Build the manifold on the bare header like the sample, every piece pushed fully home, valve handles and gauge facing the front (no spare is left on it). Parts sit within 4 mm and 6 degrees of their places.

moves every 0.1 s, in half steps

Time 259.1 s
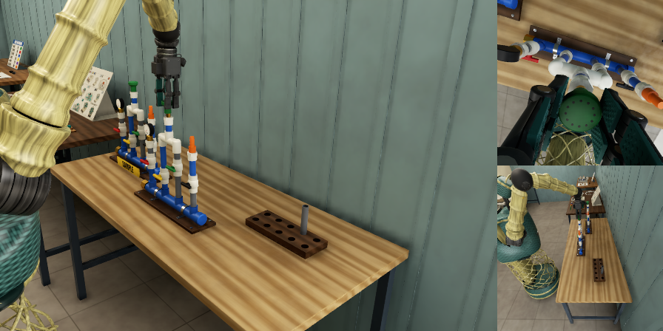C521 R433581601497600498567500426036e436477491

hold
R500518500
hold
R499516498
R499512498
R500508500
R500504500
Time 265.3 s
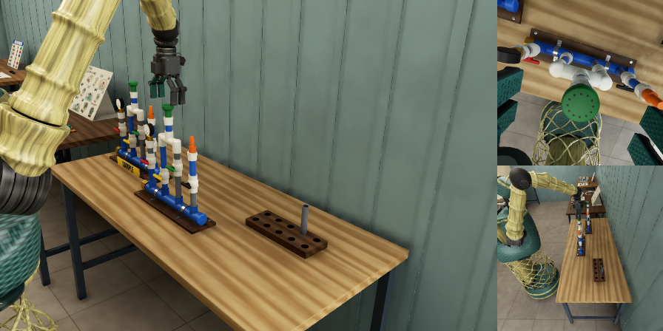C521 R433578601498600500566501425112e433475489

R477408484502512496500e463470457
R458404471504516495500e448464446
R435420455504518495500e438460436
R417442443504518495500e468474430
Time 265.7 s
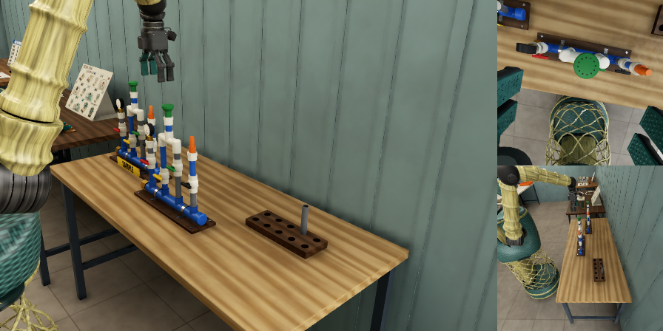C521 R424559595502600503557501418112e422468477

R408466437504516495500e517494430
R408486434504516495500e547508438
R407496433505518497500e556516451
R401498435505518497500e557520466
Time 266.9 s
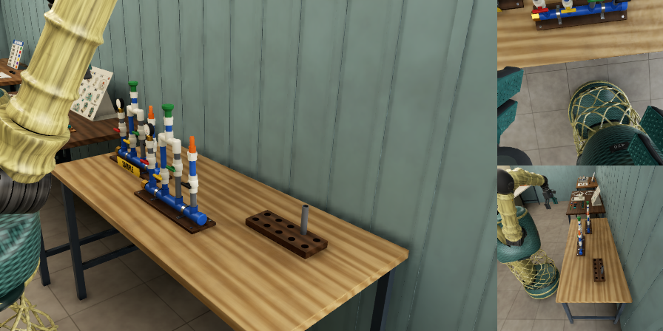C521 R380554564512599508532504405112e440473462

hold
R500500500
hold
hold
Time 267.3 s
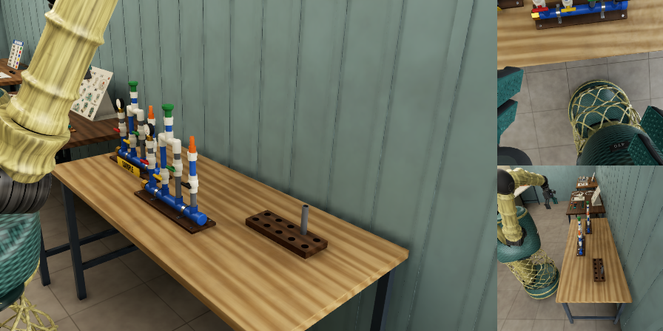C521 R380554564512599508532504405112e441474462

hold
hold
hold
hold
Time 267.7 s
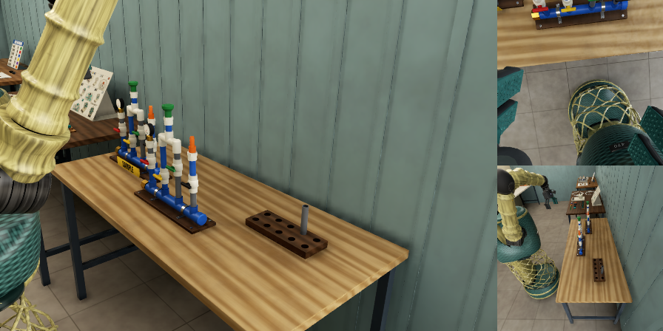C521 R380554564512599508532504405112e441474462

hold
hold
hold
hold
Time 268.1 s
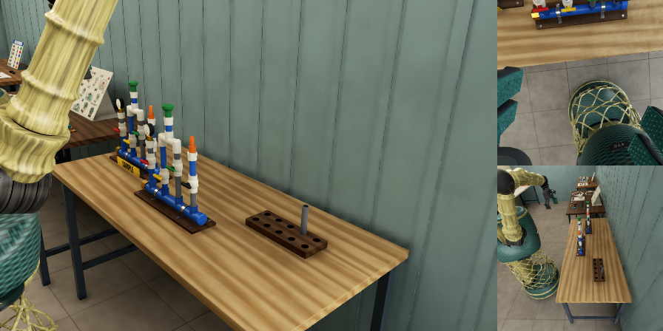C521 R380554564512599508532504405112e441474462

done
